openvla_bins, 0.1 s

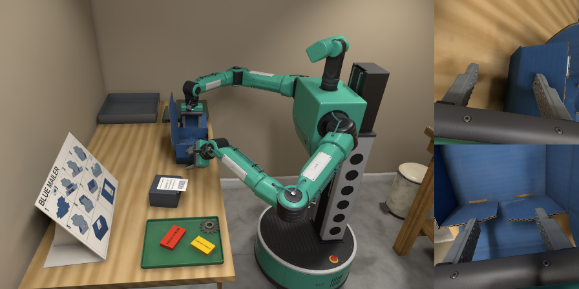R -135 -101 1699, -4 85 52, -99 2 -11, 70. L -125 66 1413, -62 26 74, -2 -95 32, 70. Base. Camera 880, 2 -85 -52

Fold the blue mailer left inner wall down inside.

128 128 128 128 128 128 165 127 119 142 128 128 128 162 128 128 128
